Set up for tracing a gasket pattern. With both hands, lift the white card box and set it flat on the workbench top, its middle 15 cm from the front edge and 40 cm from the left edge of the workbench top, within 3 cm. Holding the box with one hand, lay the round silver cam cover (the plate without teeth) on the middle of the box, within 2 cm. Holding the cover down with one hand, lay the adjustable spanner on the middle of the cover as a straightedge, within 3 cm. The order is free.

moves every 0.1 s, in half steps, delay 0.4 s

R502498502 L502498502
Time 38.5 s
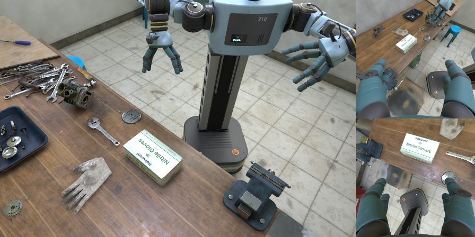C548 R488635433508591459407521530112t519434631i519566631m481566631r481434631e460598527 L587604395425566507506497600112t519566631i519434631m481434631r481566631e667612441

hold
R502496498500498502500
R501492490499496506500e494490482
R502486480499494512500e491478471
R503480470499490514500e490470455
R510474457498488516500e486466441 L502500504
R519470446496484516500e483468427
R528466435494480517500e482474413
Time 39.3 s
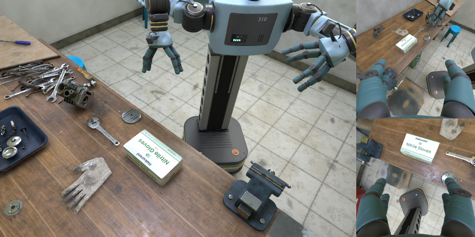C548 R488634432507591459407521530112t519434631i519566631m481566631r481434631e459598526 L587604395425566507506497600112t519566631i519434631m481434631r481566631e666611441

R537466426491478513500e481484403
R545466421491478507500e482496397
R550468417488480497500e483512399
R548472417487484489500e485532399
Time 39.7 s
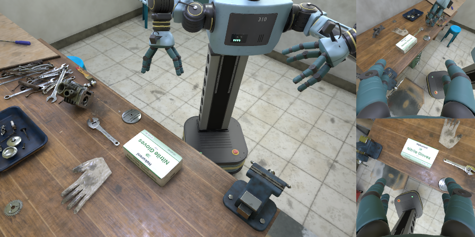C548 R489631426502591459404512524112t519434631i519566631m481566631r481434631e457593518 L587604395425566507506497600112t519566631i519434631m481434631r481566631e667612441

R541474420486490481500e485550407
R523478426486498475500e487566421
R500484432487506469500e486580441
R470492439489514465500e488588461
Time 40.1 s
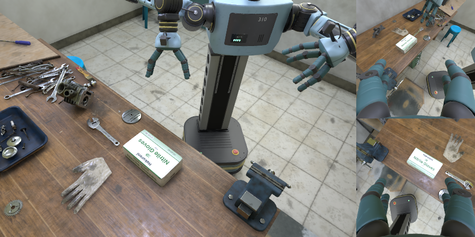C548 R495625413502589455401508512112t519434631i519566631m481566631r481434631e454591501 L587604395425566507506497600112t519566631i519434631m481434631r481566631e667612441

R441500449491524465500e490594477
R416510460493530467500
R397518473495536470500e495580513
R386526487500538474500e497560528
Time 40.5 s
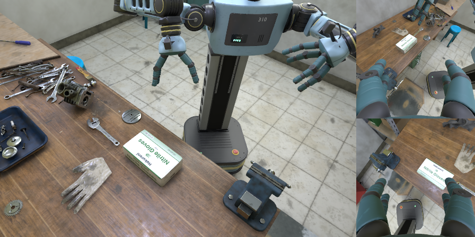C548 R500622402512586451402517507112t519434631i519566631m481566631r481434631e452599488 L587604395425566507506497600112t519566631i519434631m481434631r481566631e667612441

R378530501500540478500e498544542
R377528514502540482500e498538546
R391524520501536488500e501530536
R412520520501530492500e501520532
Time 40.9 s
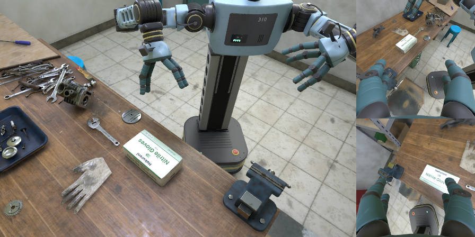C548 R489622392522580444410539519112t519434631i519566631m481566631r481434631e451615485 L587604395425566507506497600112t519566631i519434631m481434631r481566631e667612441

R439514516502522496500
R465508511
hold
R496500504
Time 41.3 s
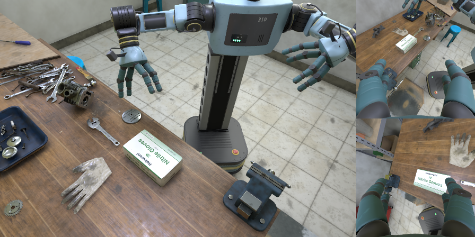C548 R470627393520578440421549537112t519434631i519566631m481566631r481434631e451623492 L587604395425566507506497600112t519566631i519434631m481434631r481566631e667612441

hold
hold
hold
hold
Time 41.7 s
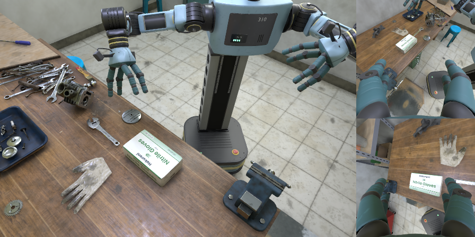C548 R461629395516578439426550545112t519434631i519566631m481566631r481434631e451624495 L587604395425566507506497600112t519566631i519434631m481434631r481566631e667612441

R502496504
R505496506
hold
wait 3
Rt500509500i500491500m500491500r500509500 L476506496500496504500
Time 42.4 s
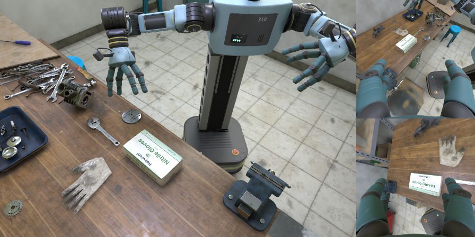C548 R461629395515578439426550545112t519434631i519566631m481566631r481434631e451625495 L587604395425566507506497600112t519566631i519434631m481434631r481566631e667612441

Rt500512500i500488500m500488500r500512500 L449512491503490510500
R502498502t500511500i500489500m500489500r500511500 L416522484505482516500
Rt500511499i500490499m500490499r500510499 L394526480506478520500
Rt500511500i500489500m500489500r500511500 L379530477508476521500
Rt500506500i500494500m500494500r500506500 L371532476508474523500
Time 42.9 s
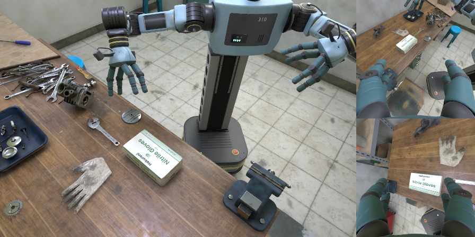C548 R461629395515578439426550545107t519439632i519562632m481562632r481438632e451625495 L585604394424565506505497600112t519566631i519434631m481434631r481566631e666612441

Rt500509500i500486500m500486500r500514500 L369534476508472525500
Rt500503500i500496500m500496500r500504500 L367534476506472526500
Rt500505500i500493500m500493500r500507500 L367534476506472526500
Rt500499500i500501500m500501500r500499500 L367532476506472526500
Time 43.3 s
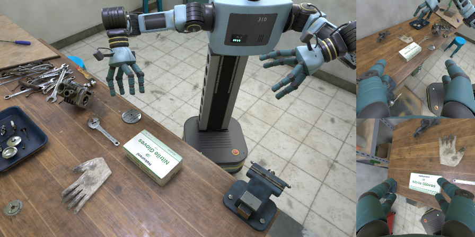C548 R461629395515578439426550545079t519453631i519549631m481549631r481451631e451625495 L568608390418557500494493600112t519566631i519434631m481434631r481566631e661615438

L367534476508472525500
L367532476508472525500
L367532476506472524500
L369534476506472524500
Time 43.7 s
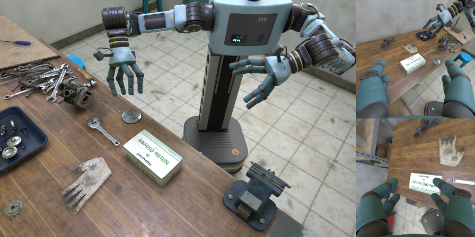C548 R461629395515578439426550545068t519458631i519542631m481542631r481458631e451625495 L549613386413548491483487598112t519566631i519434631m481434631r481566631e651620435

L373532478506472524500
L382530479506474524500
L400524483506478520500
L425518489503482514500
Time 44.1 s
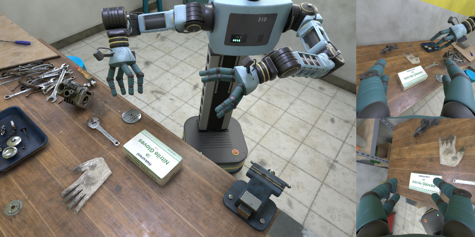C548 R461629395515578439426550545069t519457631i519542631m481542631r481458631e451625495 L525619381409536478469478593112t519566631i519434631m481434631r481566631e637623434

L455512494
hold
L496502500500496502500
hold
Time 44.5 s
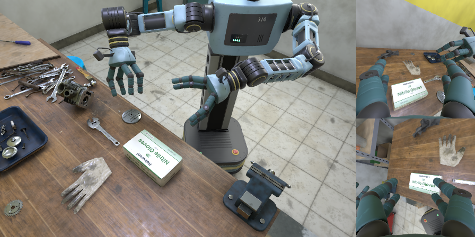C548 R461629395515578439426550545069t519457631i519542631m481542631r481458631e451625495 L506623377409527468461471587112t519566631i519434631m481434631r481566631e621624436

hold
hold
hold
hold
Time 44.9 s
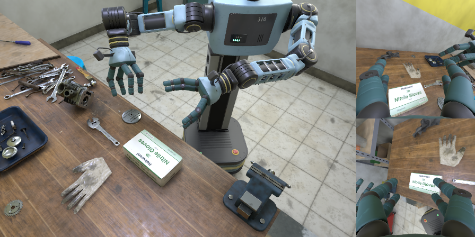C548 R461629395515578439426550545069t519457631i519542631m481542631r481458631e451625495 L502625376410525465458469585112t519566631i519434631m481434631r481566631e615624438

hold
L505496506
hold
L505496506
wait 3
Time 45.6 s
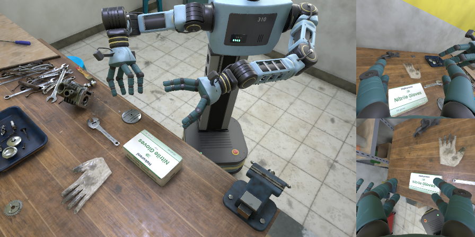C548 R461629395515578439426550545069t519457631i519542631m481542631r481458631e451625495 L502625377410525464458469585112t519566631i519434631m481434631r481566631e615624438

R502502502 L502502504
R502512502e500510500 L502512504e496514502
R502526504e500526500 L502526504e496528502
R502540504e500540500 L502540504e496542500
R502552502e500552500 L502552504e496554500
R502564502e500560500 L502564504e496564502
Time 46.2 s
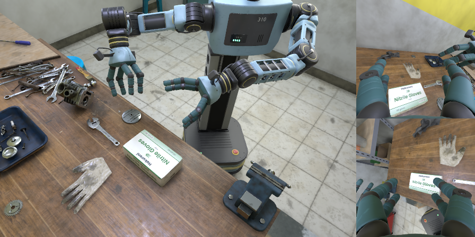C548 R461629395515578439426550545069t519457631i519542631m481542631r481458631e451625495 L502624377410525464458469585112t519566631i519434631m481434631r481566631e615624438

R502566502e500562500 L502566504e496564502
R502566502e500562502 L502566504e496564502
R502560502e500560500 L502560504e496560502
R502554504e500556498 L504554504e496558500
